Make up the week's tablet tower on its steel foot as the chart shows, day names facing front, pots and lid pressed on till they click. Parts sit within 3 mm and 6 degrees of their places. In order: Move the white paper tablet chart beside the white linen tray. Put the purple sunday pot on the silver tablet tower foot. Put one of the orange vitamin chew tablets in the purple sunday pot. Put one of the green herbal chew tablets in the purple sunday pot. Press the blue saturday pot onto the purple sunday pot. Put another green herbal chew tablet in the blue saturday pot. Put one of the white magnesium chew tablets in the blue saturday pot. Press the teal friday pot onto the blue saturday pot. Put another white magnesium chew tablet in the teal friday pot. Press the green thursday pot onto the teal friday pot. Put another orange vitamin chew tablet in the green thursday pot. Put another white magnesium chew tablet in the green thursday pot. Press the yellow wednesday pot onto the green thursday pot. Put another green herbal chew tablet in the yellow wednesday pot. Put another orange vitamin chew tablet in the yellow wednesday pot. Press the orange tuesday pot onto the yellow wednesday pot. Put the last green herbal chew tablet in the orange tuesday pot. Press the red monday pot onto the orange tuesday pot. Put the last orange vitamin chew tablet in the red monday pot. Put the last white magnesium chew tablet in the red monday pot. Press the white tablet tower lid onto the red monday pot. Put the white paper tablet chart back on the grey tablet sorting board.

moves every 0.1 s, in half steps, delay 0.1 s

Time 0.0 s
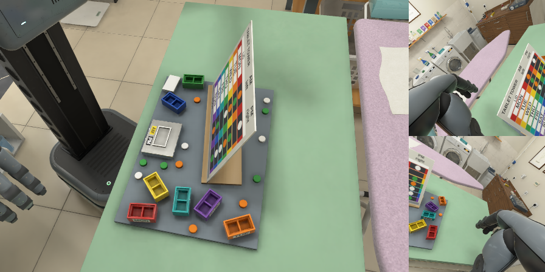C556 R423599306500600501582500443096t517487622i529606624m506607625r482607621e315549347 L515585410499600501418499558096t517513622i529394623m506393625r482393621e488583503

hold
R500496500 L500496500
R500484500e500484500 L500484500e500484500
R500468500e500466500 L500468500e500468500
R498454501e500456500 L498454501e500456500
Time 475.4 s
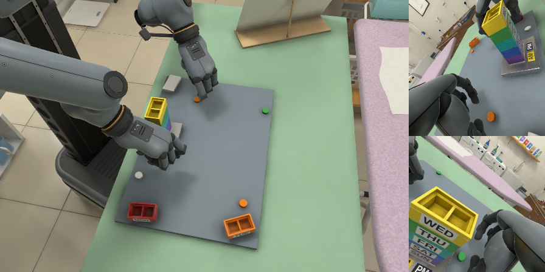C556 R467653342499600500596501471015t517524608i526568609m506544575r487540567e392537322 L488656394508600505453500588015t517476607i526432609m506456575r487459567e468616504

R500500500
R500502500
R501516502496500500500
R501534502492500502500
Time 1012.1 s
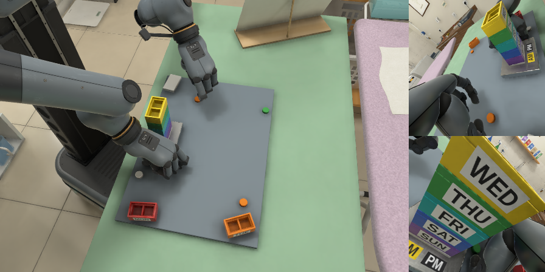C556 R467666343498600491596499470014t517524607i526568608m506544575r487540567e400549322 L488656394508600505453500588015t517476607i526432609m506456575r487459567e468616504

hold
R497494499504500500500
R497476499511500498500i500501501
R501450497512500497500
R499436498511500498500
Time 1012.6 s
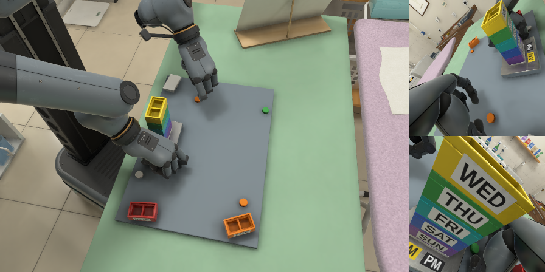C556 R467664343498600495596500470015t517524608i526568609m506544575r487540567e398547321 L489656394508600505453500588015t517476607i526432609m506456575r487459567e468616504

R498444501506500499500
R499464503
R500482500
hold
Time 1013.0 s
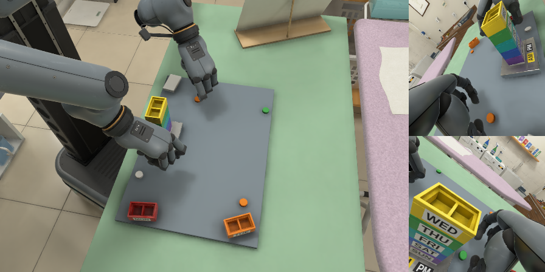C556 R467653343500600500595500470015t517524608i526568609m506544575r487540567e392539321 L488656394508600505453500588015t517476607i526432609m506456575r487459567e468616504

R502500499
hold
R500502500
R501516502496500500500e513508502
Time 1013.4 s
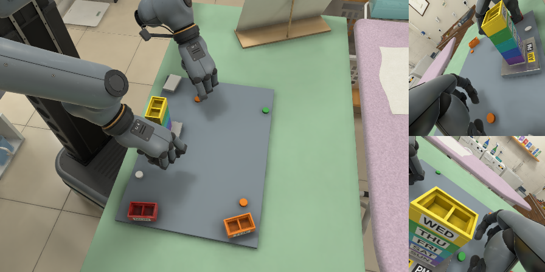C556 R467653343499600500595501470015t517524608i526568609m506544575r487540567e392538321 L488656394508600505453500588015t517476607i526432609m506456575r487459567e468616504

R501534502492500502500e525522504
R501548502490500503500e526536501
R500554500489500502500e526544501
R500544500e523534503
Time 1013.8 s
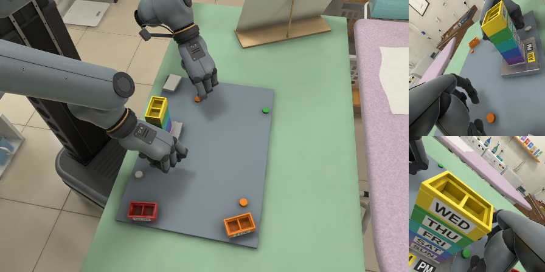C556 R467659343498600495596501470015t517524608i526568609m506544575r487540567e397542322 L488656394508600505453500588015t517476607i526432609m506456575r487459567e468616504

R501530502496500500500
R498520501
R498514501
hold
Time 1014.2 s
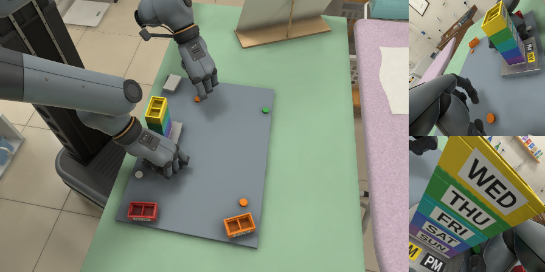C556 R467666343497600491596500470015t517524608i526568609m506544575r487540567e400548322 L488656394508600505453500588015t517476607i526432609m506456575r487459567e468616504

R497510499
hold
hold
R497494499504500500500
R497476499511500498500
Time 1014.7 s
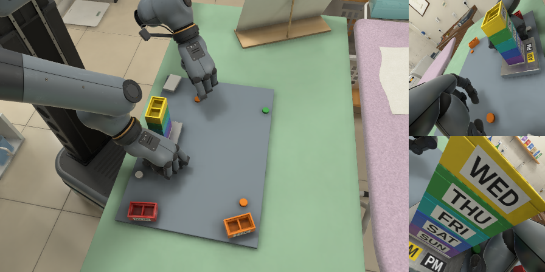C556 R467667343498600491596499470014t517525607i526568608m506544575r487540567e400548322 L488656394508600505453500588015t517476607i526432609m506456575r487459567e468616504

R499452498512500497500
R499438498511500498500
R500444500506500499500
R500462500
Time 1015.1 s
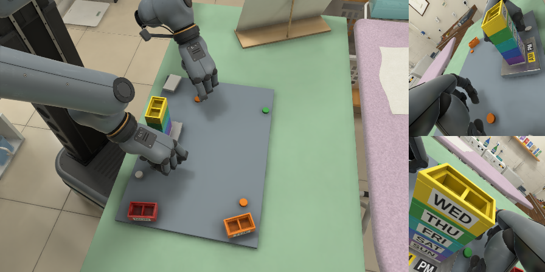C556 R467658343499600499595500470015t517524608i526569609m506544575r487540567e395541321 L488656394508600505453500588015t517476607i526432609m506456575r487459567e468616504

R500482500
R500496500
hold
hold
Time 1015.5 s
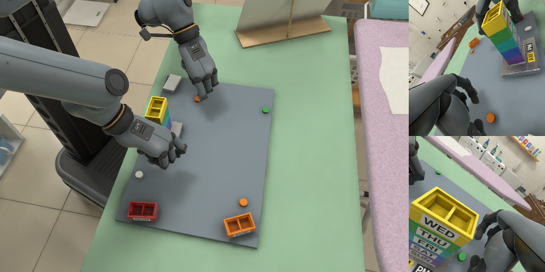C556 R467653343499600500595501470015t517524608i526569609m506544575r487540567e393538321 L488656394508600505453500588015t517476607i526432609m506456575r487459567e468616504

R500516500496500500500
R500534500492500502500
R500548500490500503500
R501554502489500502500
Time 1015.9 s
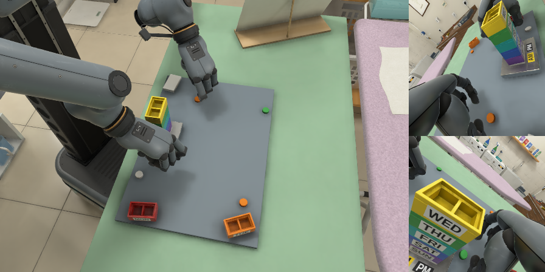C556 R467656343498600497595501470015t517524608i526569609m506544575r487540567e395540321 L488656394508600505453500588015t517476607i526432609m506456575r487459567e468616504

R499544503491500501500
R498528501496500500500
R500518500
R500514500
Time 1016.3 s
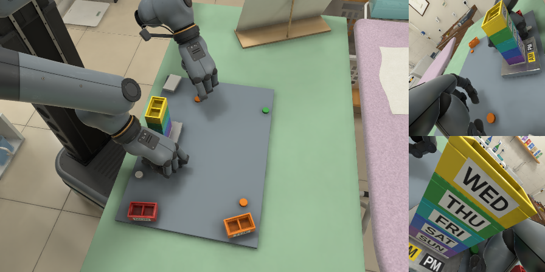C556 R467666343497600491596500470015t517524608i526569609m506544575r487540567e399548322 L488656394508600505453500588015t517476607i526432609m506456575r487459567e468616504

R498510501
hold
hold
R497494499504500500500
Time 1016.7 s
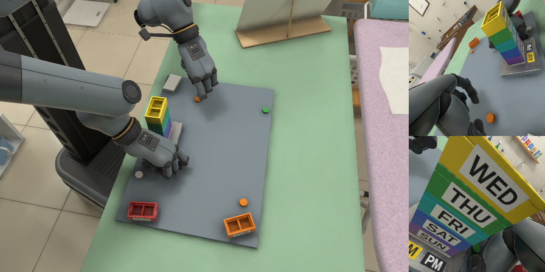C556 R467666343498600491595499470014t517525607i526568608m506544575r487540567e400549322 L488656394508600505453500588015t517476607i526432609m506456575r487459567e468616504

R499476498511500498500
R501450497512500497500e476456498
R498436501510500497500e476446503
R499444503e481456504
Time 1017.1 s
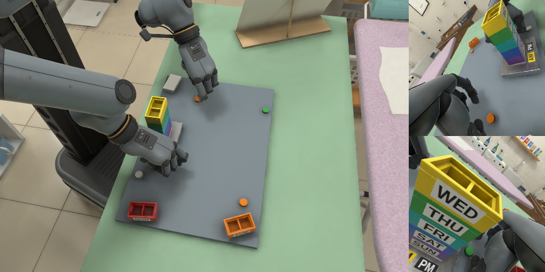C556 R467659343499600498595500470015t517524608i526569609m506544575r487540567e396544321 L488656394508600505453500588015t517476607i526432609m506456575r487459567e468616504

R500464500503500501500e488470503
R500484500
hold
R500500500
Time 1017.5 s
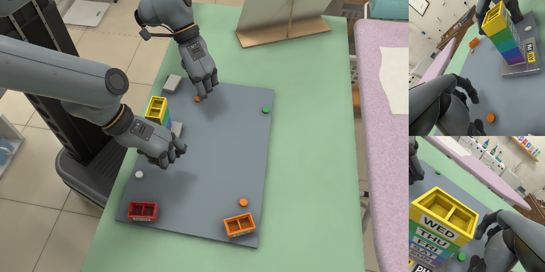C556 R467653343499600500595500470015t517524608i526569609m506544575r487540567e393537322 L488656394508600505453500588015t517476607i526432609m506456575r487459567e468615504

hold
R500502500
R500516500496500500500
R501534502492500502500
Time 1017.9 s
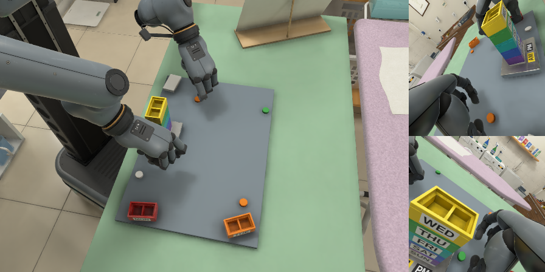C556 R467653343499600499595500470015t517524608i526569609m506544575r487540567e393537322 L488656394508600505453500588015t517476607i526432609m506456575r487459567e468616504

R500548500490500503500
R500552500489500502500
R499542503491500501500
R499530503494500501500
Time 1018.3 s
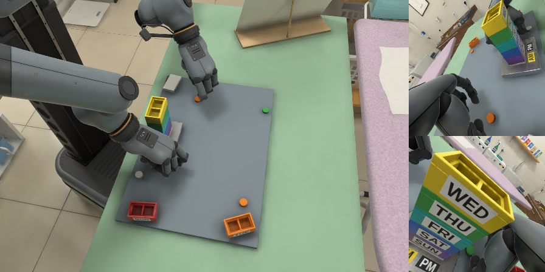C556 R467663343497600493595500470015t517524608i526569609m506544575r487540567e398544322 L488656394508600505453500588015t517476607i526432609m506456575r487459567e468616504

R500520500
R500514500
hold
hold
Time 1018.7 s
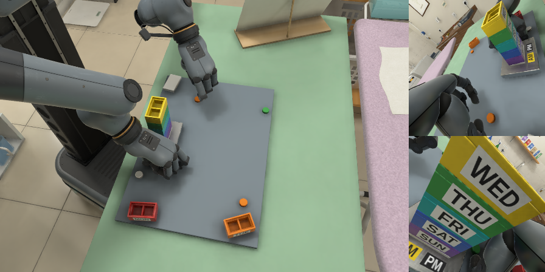C556 R467666343497600490595500470014t517525607i526568608m506544575r487540567e400548322 L488656394508600505453500588015t517476607i526432609m506456575r487459567e468615504

R497508499
hold
R497506499
R497492499506500499500
R497476499512500497500
R499452498512498497500
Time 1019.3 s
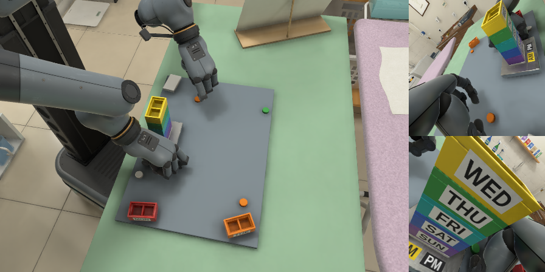C556 R467665343498600494595500470015t517524608i526568609m506544575r487540567e399548322 L488656394508600505453500588015t517476607i526432609m506456575r487459567e468616504

R499438498511498498500
R500444500506500499500
R500464500e492468507
R502482499
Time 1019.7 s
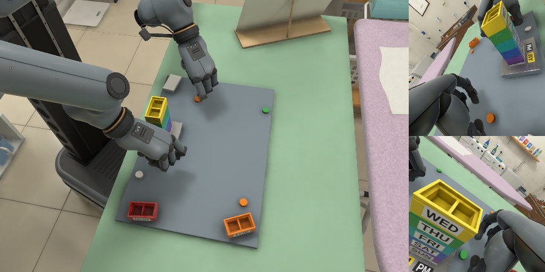C556 R467654343500600500596500471015t517524608i526569609m506544575r487540567e393539321 L488656394508600505453500588015t517476607i526432609m506456575r487459567e468616504

hold
hold
hold
R499516503496500500500
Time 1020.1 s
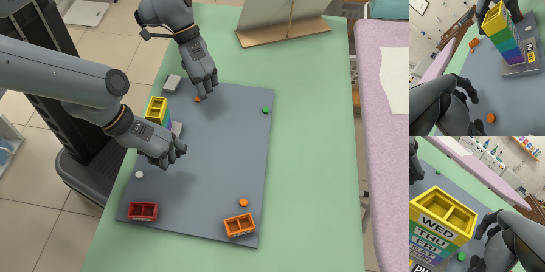C556 R467653343499600500596501470015t517524608i526569609m506544575r487540567e393537322 L488656394508600505453500588015t517476607i526432609m506456575r487459567e468616504

R499534503492500502500
R499550503490500503500
R501554502489500502500
R501544502
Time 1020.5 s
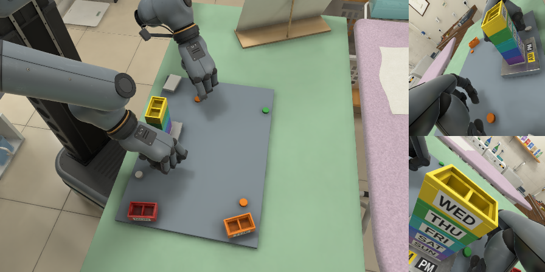C556 R467661343498600494596501471015t517524608i526569609m506544575r487540567e397542322 L488656394508600505453500588015t517476607i526432609m506456575r487459567e468616504

R498530501496500500500
R498518501
R498512501
R498510501
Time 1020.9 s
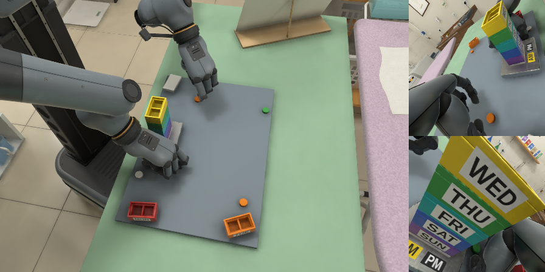C556 R467666343498600491596499471015t517525608i526568609m506544575r487540567e400548322 L488656394508600505453500588015t517476607i526432609m506456575r487459567e468616504

hold
hold
R497494499505500501500
R497476499511500498500i500500501
R501452497512500497500
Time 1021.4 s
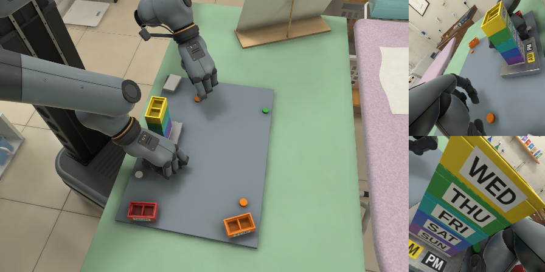C556 R467666343498600493596500470015t517525608i526568609m506544575r487540567e399548322 L488656394508600505453500588015t517476607i526432609m506456575r487459567e468616504

R500438500511500498500
R498444501506500499500
R500462500e490466506
R502482499
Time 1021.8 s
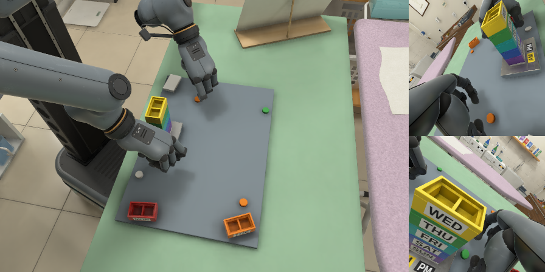C556 R467655343499600500596500470015t517524608i526568609m506544575r487540567e394539321 L488656394508600505453500588015t517476607i526432609m506456575r487459567e468616504

hold
hold
hold
R500516500496500500500
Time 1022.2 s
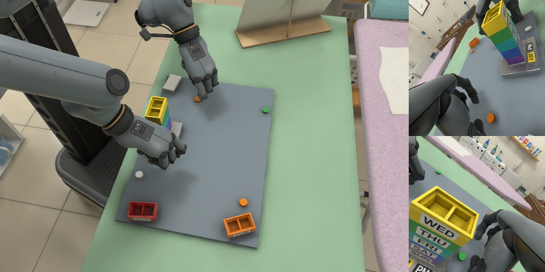C556 R467653343499600500595501470015t517524608i526568609m506544575r487540567e393537322 L488656394508600505453500588015t517476607i526432609m506456575r487459567e468616504

R501534502492500502500
R501548502490500503500
R500554500489500502500
R501544502491500501500
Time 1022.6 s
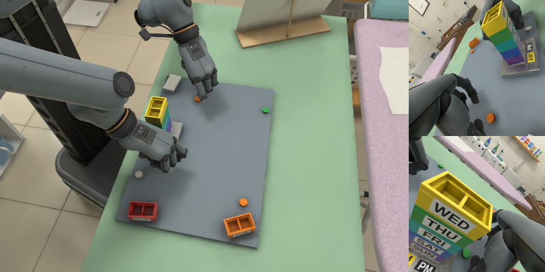C556 R467659343498600495596501470015t517524608i526568609m506544575r487540567e397542322 L488656394508600505453500588015t517476607i526432609m506456575r487459567e468616504

R498528501
R500518500497500499500
R498514501
R498510501i500501500
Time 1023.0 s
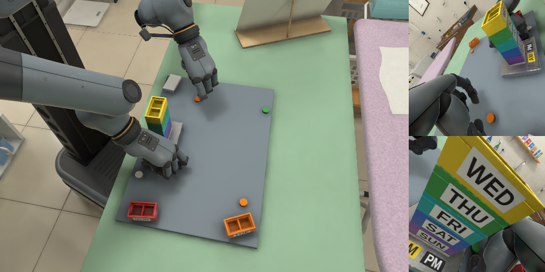C556 R467666343498600491596500470014t517524608i526567609m506544575r487540567e400548322 L488656394508600505453500588015t517476607i526432609m506456575r487459567e468616504

hold
hold
Ri500501501
R498506501501500502500
R499492498505500501500
